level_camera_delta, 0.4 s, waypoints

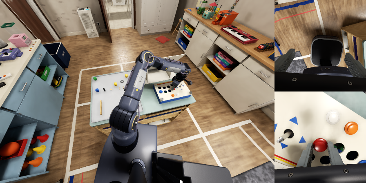R 334 682 492, 0 100 0, -67 0 -74, 32. L -467 377 -148, 0 100 0, 12 0 99, 110. Base. Head -83 57. Camera 754, 0 83 55, 100 0 0

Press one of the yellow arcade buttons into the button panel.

R495483499500500500510 L500500500500500500500 B500500500 E501500
